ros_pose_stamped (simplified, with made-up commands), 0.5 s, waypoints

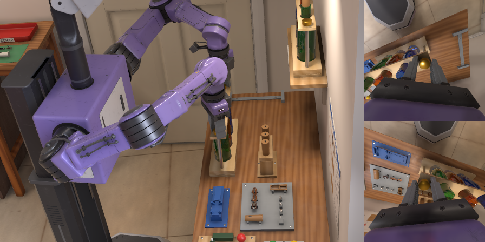R 422 52 174, 0 0 -100, -58 82 0, 33. L 393 284 176, 0 0 -100, 42 91 0, 34. Base. Camera 794 -1325 1288, -26 76 -60, 96 23 -13
right_pose: {position: {x: 0.4225, y: 0.0518, z: 0.1744}, orientation: {x: -0.303, y: 0.953, z: 0.002, w: 0.000}}
right_gripper: {position: 0.0335}
left_pose: {position: {x: 0.3934, y: 0.2844, z: 0.1761}, orientation: {x: -0.217, y: -0.976, z: 0.000, w: 0.001}}
left_gripper: {position: 0.0340}
base: {forward: 0.0000, left: 0.0000, turn_left: 0.000}

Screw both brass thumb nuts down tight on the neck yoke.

right_pose: {position: {x: 0.4226, y: 0.0519, z: 0.1753}, orientation: {x: -0.303, y: 0.953, z: 0.002, w: 0.000}}
right_gripper: {position: 0.0005}
left_pose: {position: {x: 0.3933, y: 0.2846, z: 0.1760}, orientation: {x: -0.217, y: -0.976, z: 0.000, w: 0.001}}
left_gripper: {position: 0.0000}
